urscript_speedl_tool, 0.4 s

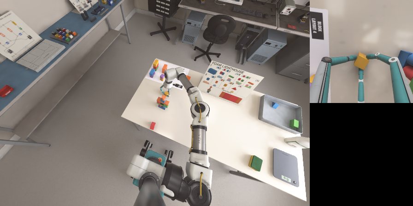R 113 961 542, 1 100 0, -71 0 -70, 35, tips 0 -22 198, 22 11 199, -22 11 199. Camera 987, 0 91 41, 100 0 0

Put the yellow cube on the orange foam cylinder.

speedl(in_tool([0.003, 0.007, -0.155, 0.00, 0.00, -0.14]), a=5)
rq_move(226)
set_thumb([0.000, 0.000, 0.000])
set_index([0.000, 0.000, 0.000])
set_middle([0.000, 0.000, 0.000])
